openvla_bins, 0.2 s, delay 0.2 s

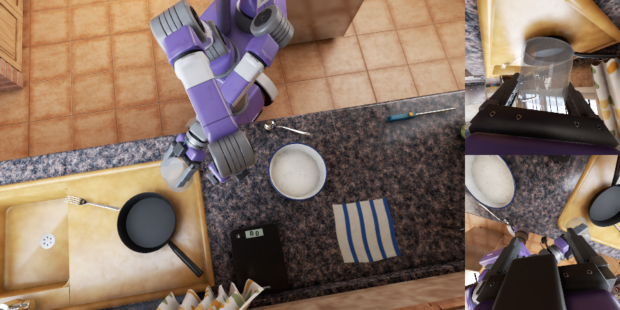R -4 28 748, -1 13 99, -77 64 -9, 94. L -186 56 909, -57 74 35, 59 67 -45, 83. Camera 1047, -1 -24 -97

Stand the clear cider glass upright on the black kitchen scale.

127 135 133 134 130 142 255 149 130 124 86 154 134 199
